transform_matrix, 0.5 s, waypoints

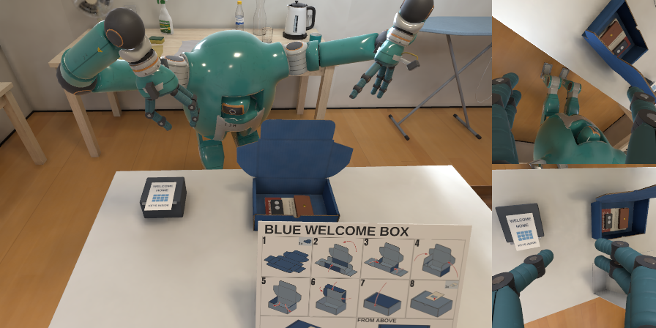R 466 -272 338, -2 32 -95, 35 89 30, 50, tips 0 -34 145, 12 33 147, -12 33 147. L 470 271 331, -3 -31 -95, 35 -89 28, 126, tips 0 75 146, 12 -74 146, -12 -74 146. Base. Camera 1113 -335 734, -72 26 -64, 33 94 1
right matrix: -0.938 0.345 -0.016 0.466 0.322 0.890 0.322 -0.272 0.125 0.297 -0.947 0.338; gripper: 0.050; thumb: 0.000 -0.034 0.145; index: 0.012 0.033 0.147; middle: -0.012 0.033 0.147
left matrix: 0.936 0.352 -0.031 0.470 0.326 -0.894 -0.306 0.271 -0.135 0.276 -0.952 0.331; gripper: 0.126; thumb: 0.000 0.075 0.146; index: 0.012 -0.074 0.146; middle: -0.012 -0.074 0.146
base: 0.000 0.000 0.000

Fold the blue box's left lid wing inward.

right matrix: -0.938 0.346 -0.016 0.467 0.323 0.891 0.321 -0.271 0.125 0.296 -0.947 0.338; thumb: 0.000 -0.035 0.145
left matrix: 0.935 0.352 -0.031 0.470 0.326 -0.894 -0.307 0.272 -0.136 0.277 -0.951 0.331; thumb: 0.000 0.074 0.146
base: 0.010 0.058 -0.091
